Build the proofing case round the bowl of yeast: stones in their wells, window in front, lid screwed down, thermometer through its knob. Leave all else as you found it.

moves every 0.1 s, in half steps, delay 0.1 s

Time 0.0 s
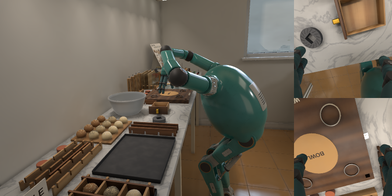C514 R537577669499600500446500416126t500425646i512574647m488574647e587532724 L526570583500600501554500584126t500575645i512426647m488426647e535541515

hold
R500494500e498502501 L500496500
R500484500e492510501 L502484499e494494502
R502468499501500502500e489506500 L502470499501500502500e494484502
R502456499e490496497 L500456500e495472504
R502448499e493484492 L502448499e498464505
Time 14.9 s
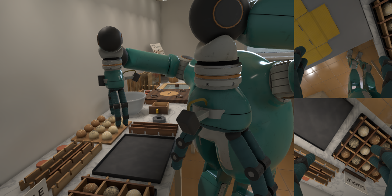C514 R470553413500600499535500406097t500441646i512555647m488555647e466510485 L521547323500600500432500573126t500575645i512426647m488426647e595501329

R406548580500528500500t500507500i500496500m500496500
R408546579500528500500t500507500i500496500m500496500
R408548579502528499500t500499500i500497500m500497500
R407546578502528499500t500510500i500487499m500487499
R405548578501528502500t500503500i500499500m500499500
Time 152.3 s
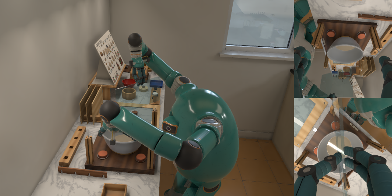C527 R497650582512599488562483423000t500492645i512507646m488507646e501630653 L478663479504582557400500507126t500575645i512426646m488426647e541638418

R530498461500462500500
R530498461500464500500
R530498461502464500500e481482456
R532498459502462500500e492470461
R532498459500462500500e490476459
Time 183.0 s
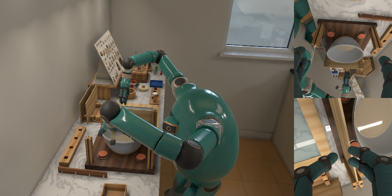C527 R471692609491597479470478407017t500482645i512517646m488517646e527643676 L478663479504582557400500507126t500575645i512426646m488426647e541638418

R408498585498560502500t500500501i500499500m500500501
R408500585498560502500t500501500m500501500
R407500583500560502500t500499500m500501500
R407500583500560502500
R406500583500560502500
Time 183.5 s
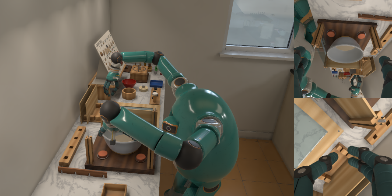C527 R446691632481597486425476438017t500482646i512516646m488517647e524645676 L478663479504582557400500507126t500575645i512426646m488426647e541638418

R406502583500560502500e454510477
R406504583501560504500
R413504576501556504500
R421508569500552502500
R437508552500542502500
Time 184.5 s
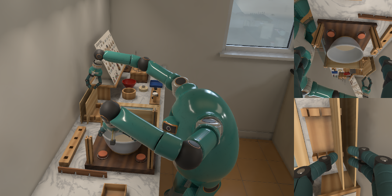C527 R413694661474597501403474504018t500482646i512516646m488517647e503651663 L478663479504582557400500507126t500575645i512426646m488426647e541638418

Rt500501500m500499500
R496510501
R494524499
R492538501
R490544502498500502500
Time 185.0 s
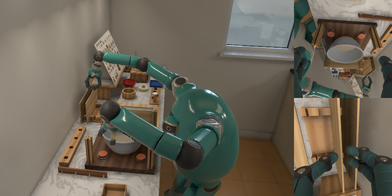C527 R413697661474597501403474504016t500483646i512516646m488516647e502652662 L478663479504582557400500507126t500575645i512426646m488426647e541638418

R494542501
R498534500
R500528500
R500524500
R500516500
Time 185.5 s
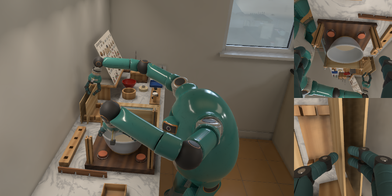C527 R411707661473596501404473504016t500483646i512516646m488516647e502657663 L478663479504582557400500507126t500575645i512426646m488426647e541638418

hold
R500500500
Rt500502500i500499500m500498500
Rt500505500i500495500m500495500
Rt500505500m500495500
Rt500505500i500495500m500495500
Rt500505500i500495500m500495500
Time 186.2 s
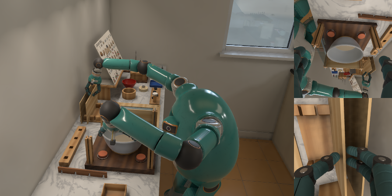C527 R411708661473596501404473504009t500487646i512513647m488512647e502657663 L478663479504582557400500507126t500575645i512426646m488426647e541638418

Rt500505500i500495500m500495500
Rt500501500i500495500m500494500
Rt500508496i500494497m500493497
Rt500520489i500486493m500485492
Rt500530481i500479488m500478487
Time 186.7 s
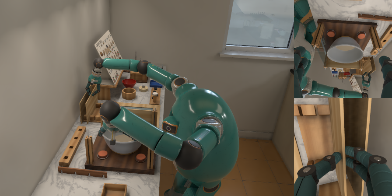C527 R411708661473596501404473504002t500489646i512508647m488508648e502657663 L478663479504582557400500507126t500575645i512426646m488426647e541638418

Rt500530480i500478488m500477487
Rt500530481i500477488m500476487
hold
Ri500477487
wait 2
R500484500
R500462500
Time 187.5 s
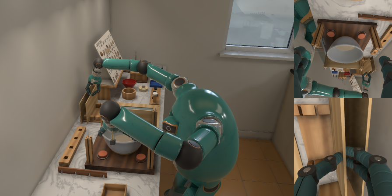C527 R411708661474596501404474504000t500492645i512508646m488507647e502657663 L478663479504582557400500507126t500575645i512426646m488426647e541638418

R500436500
R500416498e492462487
R501400494500498500500e491454481
R506396485500496500500
R510404462500490500500
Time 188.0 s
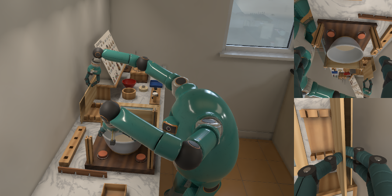C527 R412688660473596500404473503000t500492645i512508646m488507646e501650661 L478663479504582557400500507126t500575645i512426646m488426647e541639418

R517422437502484498500
R520434418500478498500
R525444409500476498500
R526452405500474498500
R526454403500472498500e496478484
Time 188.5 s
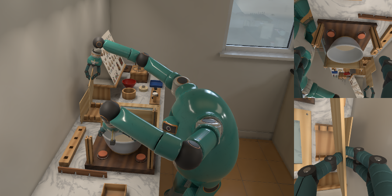C527 R417669641475597496404474486000t500492645i512508646m488507646e500642657 L478663479504582557400500507126t500575645i512426646m488426647e541638418

R525458401498472498500
R525460401498474498500
R527462401500474498500
R529464400500472498500
R529466400500472498500
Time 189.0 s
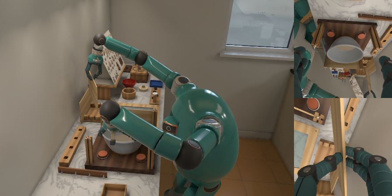C527 R425658614478597490411476462000t500492645i512508646m488507646e497637652 L478663479504582557400500507126t500575645i512426646m488426647e541638418

R531470400500472498500e482482464
R533470400498470498500e486478464
R536472401498470498500e490472463
R539474401500470498500e492468459
R541480401500468498500t500528482m500476486
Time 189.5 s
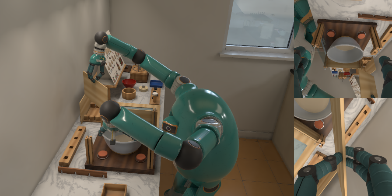C527 R435650587482597484424476439000t500492645i512508646m488507646e493632642 L478663479504582557400500507126t500575645i512426646m488426647e541638418

R544480402500468498500
R546482404500468498500e491478455
R550486403500466500500e495472454
R552488405500466500500e492480451
R555492407500466498500e490488447
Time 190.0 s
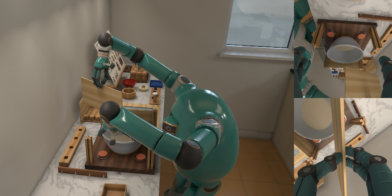C527 R448646561489598481446478419000t500492645i512508646m488507646e490625629 L478663479504582557400500507126t500575645i512426646m488426647e541639418

R557498408499466496500e490492445
R559500408500466498500e489494443
R559500408500464498500e491496439
R559504410500464498500e492496434
R559506410500466498500e498494432
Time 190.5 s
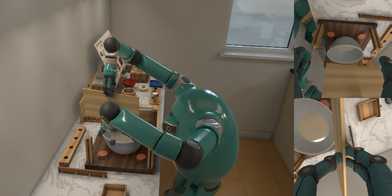C527 R464646536497598479474479406000t500492645i512508646m488507646e487623614 L478663479504582557400500507126t500575645i512426646m488426647e541639418

R551524423500472500500
R536546444500480500500
R518556471500488498500
R507548491
R502530500
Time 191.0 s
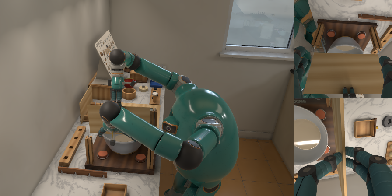C527 R475655521502598480493480402000t500492645i512508646m488507646e485626602 L478663479504582557400500507126t500575645i512426646m488426647e541638418

R500512502
hold
hold
hold
R498502500
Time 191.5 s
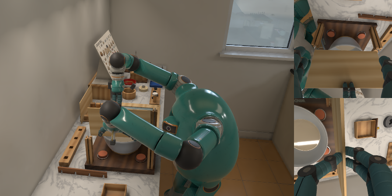C527 R475658521502598479493480402000t500492645i512508646m488507646e484628603 L478663479504582557400500507126t500575645i512426646m488426647e541638418

R498506500
R498510502
R498510502500498500500
R498510502
R498510502
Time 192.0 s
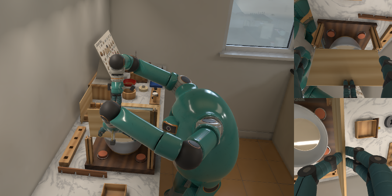C527 R474660521503598479494480402000t500492645i512508646m488507646e484630603 L478663479504582557400500507126t500575645i512426646m488426647e541638418

R498512500500500498500
R500510500
R500508500
R498504500
R494504501
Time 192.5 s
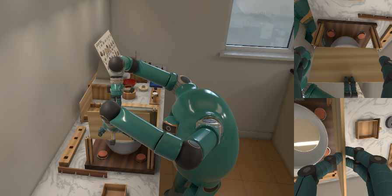C527 R474663522503598479494479402000t500492645i512508646m488507646e483631604 L478663479504582557400500507126t500575645i512426646m488426647e541638418

R494502501
R496502501
R500504500500500502500
R504508499501500504500
R506508499501500504500
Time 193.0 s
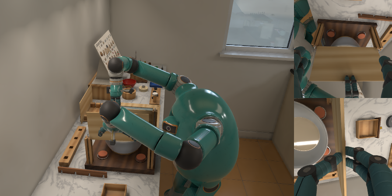C527 R473664522503598479494480402000t500492645i512508646m488507646e483632604 L478663479504582557400500507126t500575645i512426646m488426647e541638418

R506508499501500504500
R506508501
R506510501501500504500
R504506499
hold
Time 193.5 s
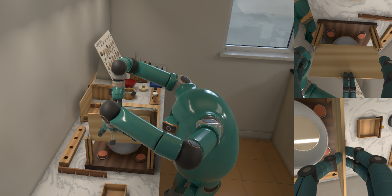C527 R475667522499598480495480402000t500492645i512508646m488507646e482633605 L478663479504582557400500507126t500575645i512426646m488426647e541638418

hold
R500516500
R502534500e495512507
R502550500e493516507
R502558500502502500500
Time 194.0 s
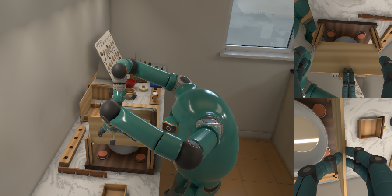C527 R475672521499598480495480402000t500492645i512508646m488507646e482634606 L478663479504582557400500507126t500575645i512426646m488426647e541638418

R502568500
R502574498
R500578500
R500576500
R500568500
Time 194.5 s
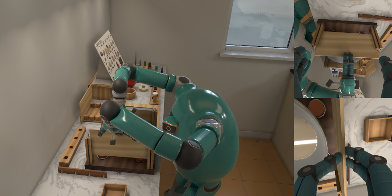C527 R475692521499598481494481402000t500492645i512508646m488507646e479643607 L478663479504582557400500507126t500575645i512426646m488426647e541638418

R500556500e497524505
R500542502
R500526500
R500514500t500528483m500475485
hold
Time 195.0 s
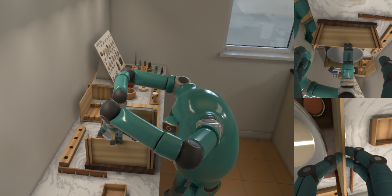C527 R475703521499598480494480402000t500492645i512508646m488507646e478650608 L478663479504582557400500507126t500575645i512426646m488426647e541638418

hold
R500500500
hold
hold
hold
R500500500
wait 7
Rt500523487i500481490m500480489
Rt500509496i500492497m500492497
Rt500499500i500501500m500501500
Rt500498500i500502500m500502500
Rt500497500i500503500m500503500
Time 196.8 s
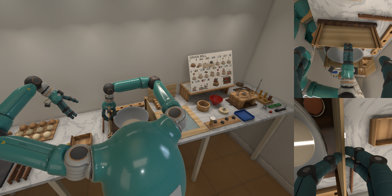C533 R426661432482598494407480470002t500490645i512509646m488509647e507608462 L387621415554582517471500596126t500575645i512426646m488426647e353596334

Rt500497500i500504500m500503500
Rt500492500i500508500m500508500
hold
Rt500495500
hold
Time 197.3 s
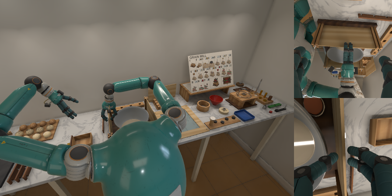C533 R426661433482598494407481470017t500482645i512517646m488516647e507608462 L387621415555582517471500596126t500575645i512426646m488426647e353596334

R500498500 L500500502
R500484500 L506500511500506500500
R502466500 L513498525500512500500
R521450507 L521496544500520500500
R546444516 L526496559500528500500
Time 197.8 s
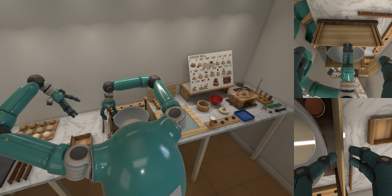C533 R426656432482598494407481470020t500481645i512518646m488518647e508606461 L389620418555582514476500597126t500575645i512426646m488426647e354596338

R574456525 L532498569500532500500
R593476531 L533498573500534500500
R601490533e606494511 L533496573502534502500
R603494533 L533496571502534502500
R601496533 L530500566502532500500
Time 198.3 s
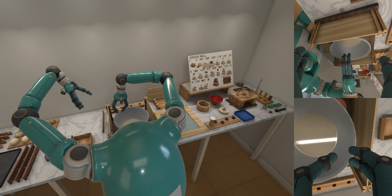C533 R448648440481598494407480470020t500481645i512518646m488518647e528602464 L397619437557582496507500600126t500575645i512426646m488426647e362597365

R594500529 L528502559500530500500
R571506522 L521506546500524500500
R548510515 L514508530500516500500
R523508507 L503508513
L500502502502502500500
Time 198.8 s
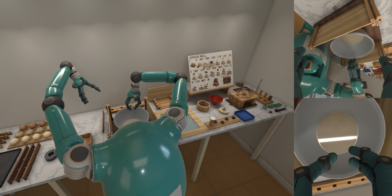C533 R468649447481598494407480470020t500481645i512518646m488518647e551603463 L403621449555582483529500596126t500575645i512426646m488426647e380597387

hold
hold
hold
hold
R500502500
hold
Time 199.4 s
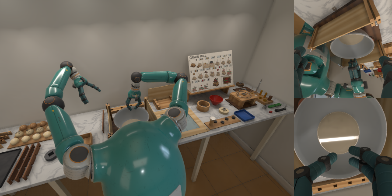C533 R468649447481598494407480470020t500481645i512518646m488518647e552603463 L403621449554582484530499596126t500575645i512426646m488426647e381597388

hold
hold
B499499503
B497496511
L500500500 B495492525
B492487539
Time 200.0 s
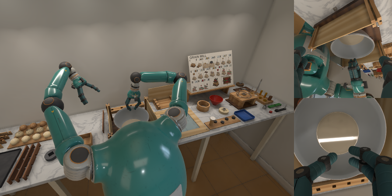C533 R467649446482598493407481468020t500481645i512518646m488518647e552603463 L402621447555582485527499596126t500575645i512426646m488426647e381597386

R502500500 B489482551
B487479560
B486477568
B486475572
B485474575
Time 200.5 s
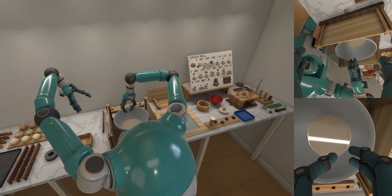C533 R459649440484598490416481449020t500481645i512518646m488518647e539603474 L395621427557582497506499600126t500575645i512426646m488426647e387597365

B485474574
B486476570
B487478564
B489481556
B491485545
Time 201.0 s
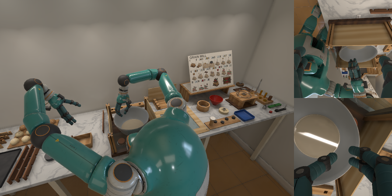C533 R452649431487598486432481429020t500481645i512518646m488518647e520603485 L394621401555582512480499598126t500575645i512426646m488426647e402597339

B493489533
B496494519
hold
hold
hold
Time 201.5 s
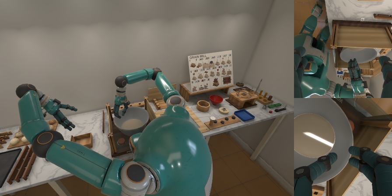C533 R450649428488598485439480423020t500481645i512518646m488518647e511603487 L394621393554582517472499596126t500575645i512426646m488426647e410597330

hold
hold
R510490510500508500500t500501500m500499500
R521480523500516500500t500505499i500497499m500496499
R544478543500528502500t500502500i500499500m500498500
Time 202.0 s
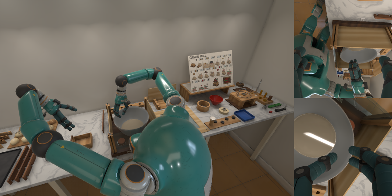C533 R451648429487598485436480426019t500481645i512518646m488517647e512603488 L394621393554582517472499596126t500575645i512426646m488426647e409597330

R564484561500538502500t500506498i500495499m500495498
R579490579500546502500t500498501i500500501m500501501
R585494587500548500500t500498501
R587496589500550500500
R587498587500550500500m500501500
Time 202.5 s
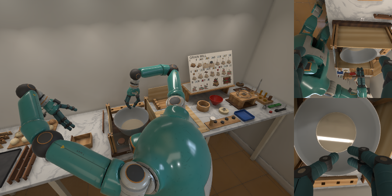C533 R469645449481598491413479456016t500483645i512516647m488516647e541599491 L394621394554582517472499596126t500575645i512426646m488426647e409597330

R587498589500550500500
R584500592500550500500
R581500596502550500500
R577500597502550500500e587488441
R574500598500550502500
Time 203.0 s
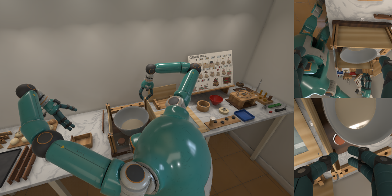C533 R491645475478597500403478500016t500483646i512516647m488516647e577593478 L394621393554582517472499596126t500575645i512426646m488426647e409597330

R572500602502550502500
R569500605502550500500
R563498604502550500500
R561500606502550500500
R556500609502550500500e500500500
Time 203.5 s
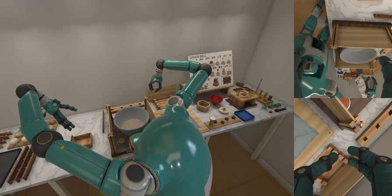C533 R509644503479597511414476544016t500483646i512516647m488516647e590590466 L394621393554582517472499596126t500575645i512426646m488426647e409597330

R553500612502550500500e491504512
R551502612502550500500
R551506612502550500500
R549510609502550500500
R543516600502548498500
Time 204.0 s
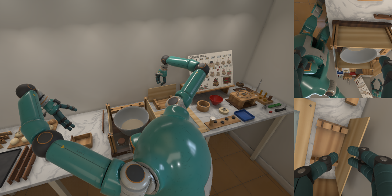C533 R523645534485597519443475579016t500483646i512516647m488516647e587591469 L394621393554582517472499596126t500575645i512426646m488426647e410597331

R537522584502542498500
R524528557504530501500
R512528529504518501500
R504518511502510500500
hold
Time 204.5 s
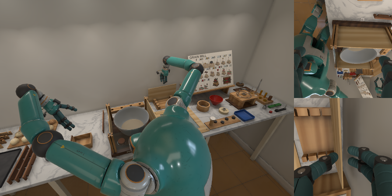C533 R531652550491597524468474591016t500483646i512516647m488516647e580593475 L394621393554582517472499596126t500575645i512426646m488426647e409597331

hold
hold
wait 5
R498514502
R495530503
R495544505
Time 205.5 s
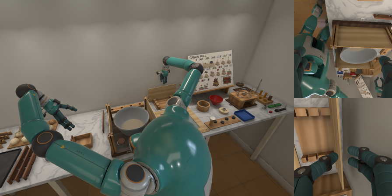C533 R530653550491597525469474591016t500483646i512516647m488516647e580593475 L394621393554582517472499596126t500575645i512426646m488426647e410597331

R496546507
R497542505
R500534502
R500526500
R500520500
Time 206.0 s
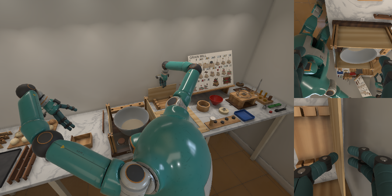C533 R529664552491597524469474591016t500483646i512516647m488516647e578594477 L394621394554582517472499596126t500575645i512426646m488426647e410597331

R500512500
hold
hold
Rt500504500i500495500m500496500
Rt500505500m500495500
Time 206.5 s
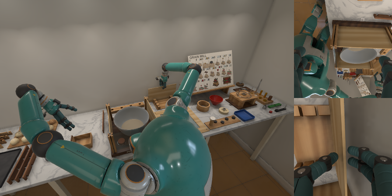C533 R529667551491597524469474591016t500483646i512516647m488516647e578594478 L394621393554582517472499596126t500575645i512426646m488426647e410597331

Rt500505500i500494500m500495500
Rt500505500i500494500m500495500
Rt500505500i500494500m500495500
Rt500505500i500494500m500495500
Rt500500499i500499500m500497500
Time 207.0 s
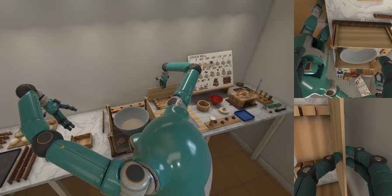C533 R529667551491597524469474591003t500489646i512509647m488510647e578594478 L394621393554582517472499596126t500575645i512426646m488426647e410597331

Rt500512494i500490495m500491496
Rt500524487i500481490m500482491
Rt500532479i500475485m500477486
Rt500530480i500476486
Ri500475486m500476487
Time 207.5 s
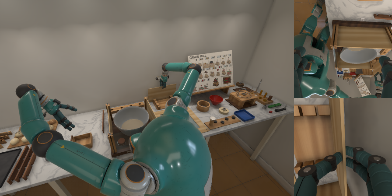C533 R529667551491597524469474592000t500492645i512508647m488508646e578594478 L394621394554582517472499596126t500575645i512426646m488426647e409597331

Rt500529482
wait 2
R500478500 L495500487500492500500
R500456500 L489498469500484500500
R497430497 L481496449500478500500
R488418491 L477494438500472498500
R460426479 L474494433500466498500
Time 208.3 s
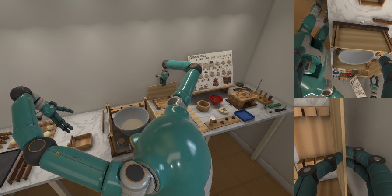C533 R529659551491597524469474592000t500492645i512507647m488508646e578593477 L392620388552582522462499593126t500575645i512426646m488426647e407597321

R432444464 L472496430500464500500
R414458454 L474498435500466500500
R410462451 L477500439500468498500
R410466451 L483504455500476498500
R410470451 L490508473500484500500
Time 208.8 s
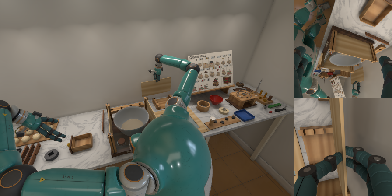C533 R512643542491597524469474591000t500492645i512507647m488508646e574594479 L385619370544582537435499576126t500575645i512426646m488426647e407598296

R408472453 L496506489
R410472453
R412474454 L500502500498500500500
R420478456e436508523
R438488466
